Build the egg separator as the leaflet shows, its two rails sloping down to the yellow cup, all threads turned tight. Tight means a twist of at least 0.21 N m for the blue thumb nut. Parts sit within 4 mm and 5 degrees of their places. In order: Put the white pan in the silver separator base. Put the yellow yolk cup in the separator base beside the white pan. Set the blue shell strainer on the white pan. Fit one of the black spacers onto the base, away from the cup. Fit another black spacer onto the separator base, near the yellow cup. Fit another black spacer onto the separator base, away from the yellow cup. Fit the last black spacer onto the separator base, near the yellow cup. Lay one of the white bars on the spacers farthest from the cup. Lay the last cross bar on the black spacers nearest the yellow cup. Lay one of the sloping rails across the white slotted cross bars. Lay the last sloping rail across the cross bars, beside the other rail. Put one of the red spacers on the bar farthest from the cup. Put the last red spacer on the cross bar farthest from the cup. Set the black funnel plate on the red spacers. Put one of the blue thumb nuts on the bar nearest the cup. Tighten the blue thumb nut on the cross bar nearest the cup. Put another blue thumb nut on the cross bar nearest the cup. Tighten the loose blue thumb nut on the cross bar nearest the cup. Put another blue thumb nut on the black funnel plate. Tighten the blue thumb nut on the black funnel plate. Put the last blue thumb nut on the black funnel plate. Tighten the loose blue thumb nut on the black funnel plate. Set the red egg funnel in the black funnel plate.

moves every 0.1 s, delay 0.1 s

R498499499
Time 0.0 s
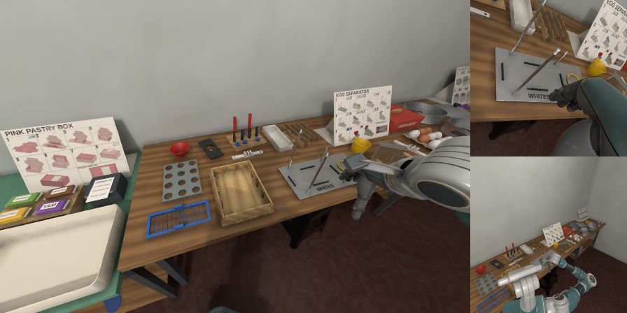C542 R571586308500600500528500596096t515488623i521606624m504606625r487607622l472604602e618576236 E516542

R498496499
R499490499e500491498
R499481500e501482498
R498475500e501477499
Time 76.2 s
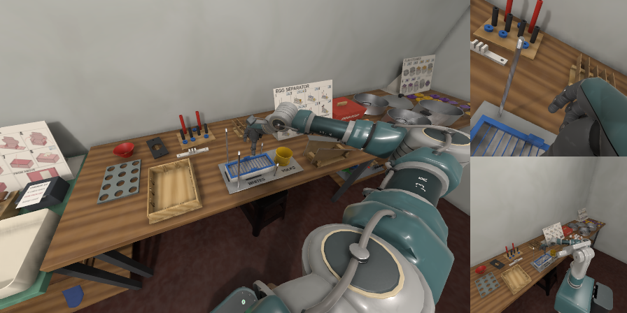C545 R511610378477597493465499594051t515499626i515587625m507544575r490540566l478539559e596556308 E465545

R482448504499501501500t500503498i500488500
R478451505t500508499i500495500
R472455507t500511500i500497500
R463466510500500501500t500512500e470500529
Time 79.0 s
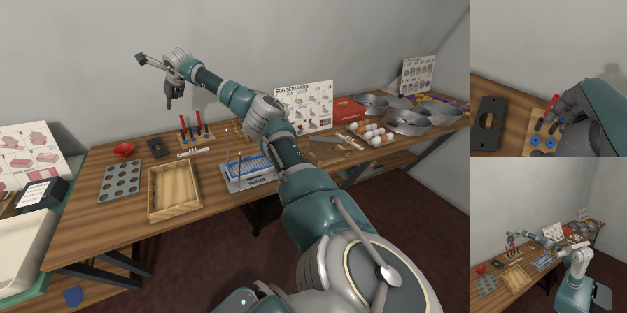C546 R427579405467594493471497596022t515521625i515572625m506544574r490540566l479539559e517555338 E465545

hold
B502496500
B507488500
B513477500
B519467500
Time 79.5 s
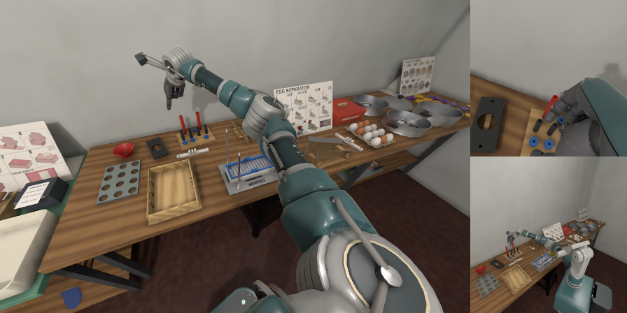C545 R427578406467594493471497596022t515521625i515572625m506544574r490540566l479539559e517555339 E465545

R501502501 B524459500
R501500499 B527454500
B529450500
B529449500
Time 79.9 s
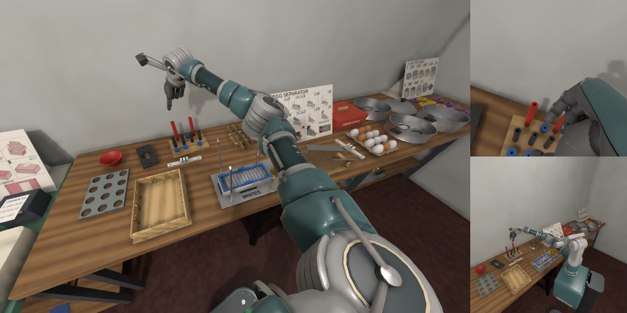C546 R427579405466594492472498596022t515521625i515572625m506544574r490540566l479539559e516555336 E465545

B529450500
B528453500
B525457500
B521464500
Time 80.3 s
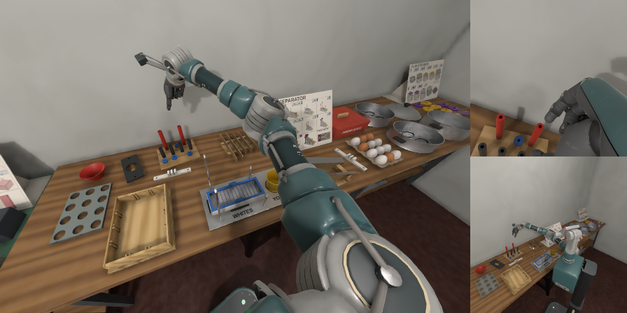C546 R427579405466594493472497596022t515521625i515572625m506544574r490540566l479539559e516555336 E465545

B516472500
B511482500
B505492500
hold
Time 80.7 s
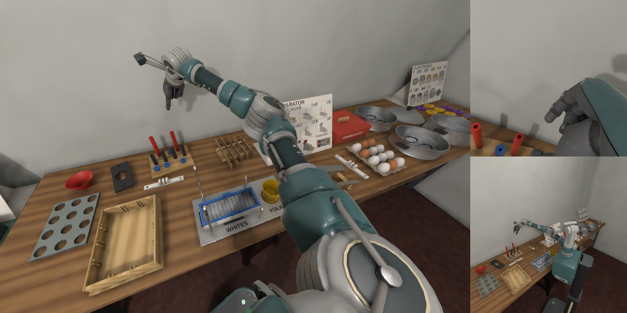C546 R427579404466594492471497596022t515521625i515572625m506544574r490540566l479539559e516555337 E465545

hold
hold
hold
hold
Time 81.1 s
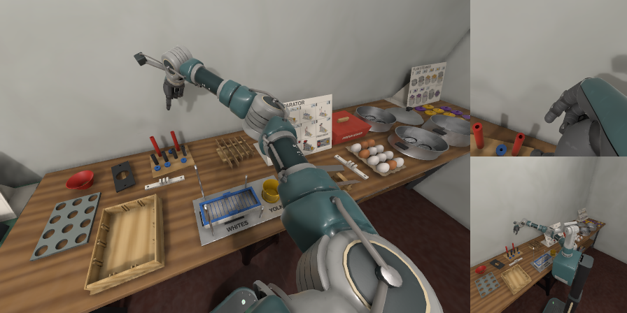C545 R427578405467594493471497596022t515521625i515572625m506544574r490540566l479539559e517555339 E465545

hold
hold
hold
R500522498
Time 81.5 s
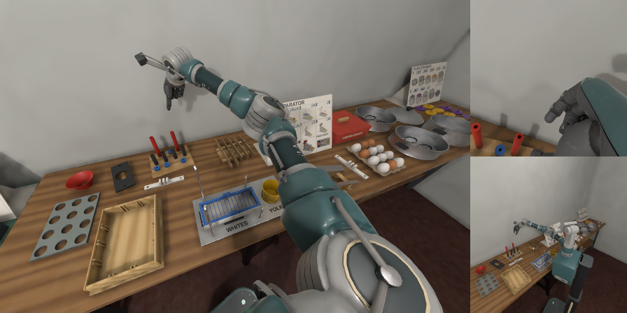C546 R427579405466594493471497596022t515521625i515572625m506544574r490540566l479539559e517555338 E465545

R500546499
R501562499
R500559499
R500558498
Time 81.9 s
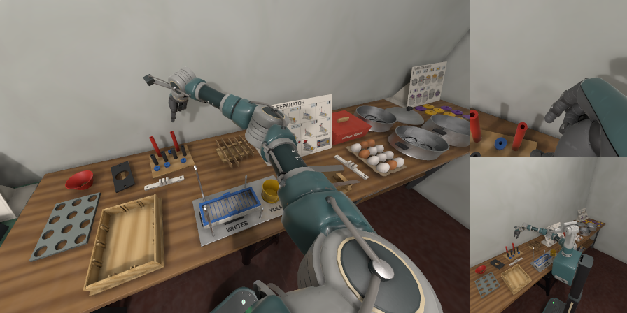C546 R427596405467594492471498596022t515521625i515572625m506544574r490540566l479539559e519562338 E465545

R500557497
R500551498
R500543498
R500533498
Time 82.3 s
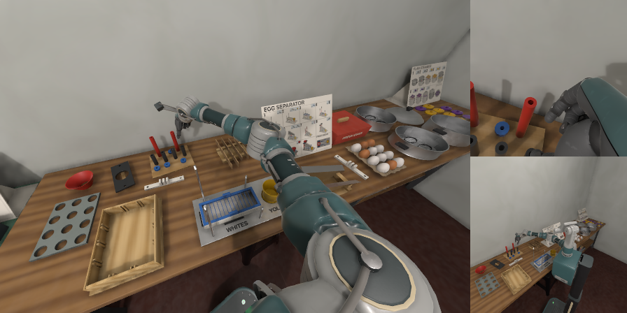C546 R427618405466594492471498596022t515521625i515572625m506544574r490540566l479539559e519572337 E465545

R500526498501499499500
R501514499
hold
hold
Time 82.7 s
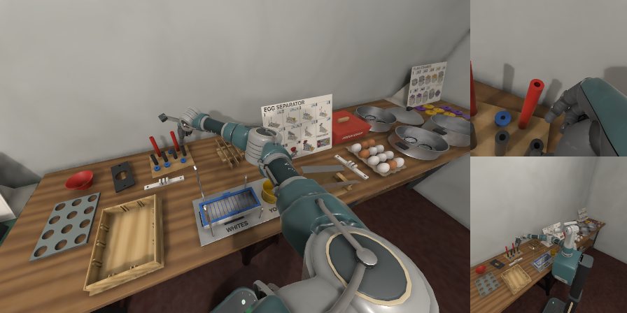C546 R427628405467594492470497595022t515521625i515572625m506544574r490540566l479539559e518577336 E465545

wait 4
R500498498
hold
hold
hold
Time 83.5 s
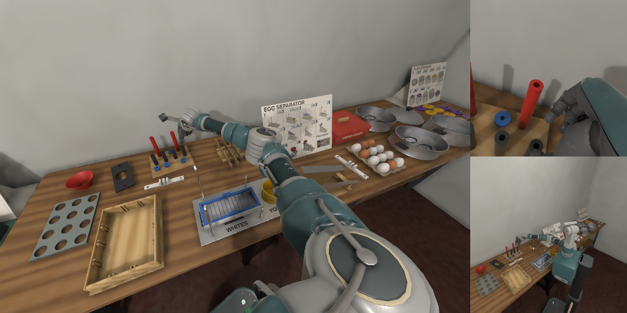C546 R427627405467594492470497595022t515521625i515572625m506544574r490540566l479539559e518577336 E465545

R500511496500501501500
R500522495
R500526495
R500519498500500500500
R500516498
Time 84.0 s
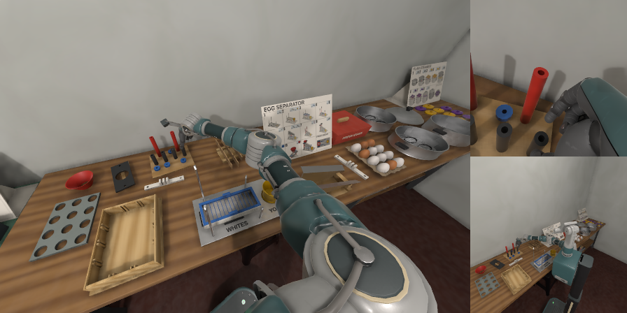C546 R427634404466594492471497596022t515521625i515572625m506544574r490540566l479539559e518580335 E465545

R500514498
R500508498
R500502498
hold
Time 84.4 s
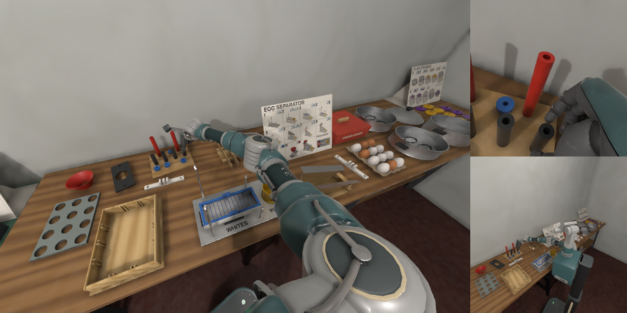C546 R427640404466594492471498596022t515521625i515572625m506544574r490540566l479539559e517582334 E465545

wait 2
Rt500507500i500496500
hold
Rt500507500i500496500
Rt500506500i500496500
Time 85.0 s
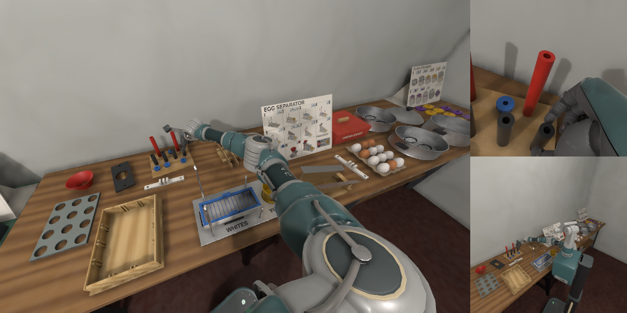C546 R427640404466594492471497596016t515526625i515570625m506544574r490540566l479539559e517582334 E465545

Rt500505500i500496500
Rt500505500i500496500
Rt500505500i500496500
Rt500505500i500495500
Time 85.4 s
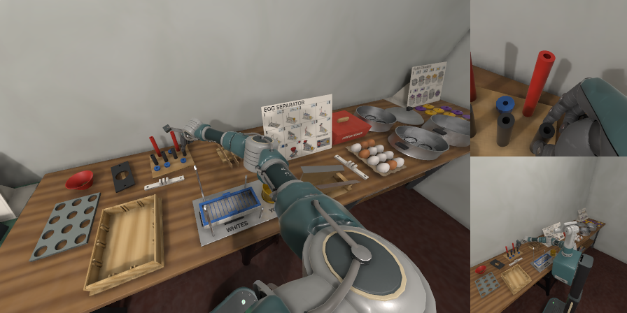C546 R427640404466594492471497596007t515532625i515565625m506544574r490540566l479539559e517582334 E465545

Rt500504498i500496499r500500499
Rt501510496i501490497m500500497r500500497l500500498
Rt502516494i503484494
Rt502517494m500500497r500500497l500500497
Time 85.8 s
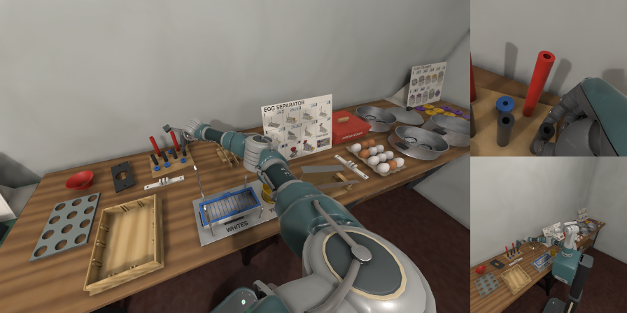C546 R427640404466594492471497596005t515534624i515564625m506544574r490540565l479540559e517582334 E465545

Ri503484495m500500497r500500497
Ri502485495m500500497r500500497l501501498
Rm500500497r500500497l501501498
Rm500500497r500500497l500501498
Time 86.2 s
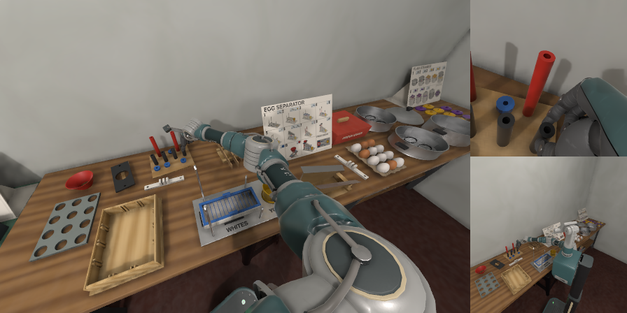C546 R427640404466594492471497596003t514535624i516563625m506544569r490540562l479540556e517582334 E465545

hold
R500497498m500500497r500501497l500500498
R500488498
R501476497t503516495m500500497l500501498
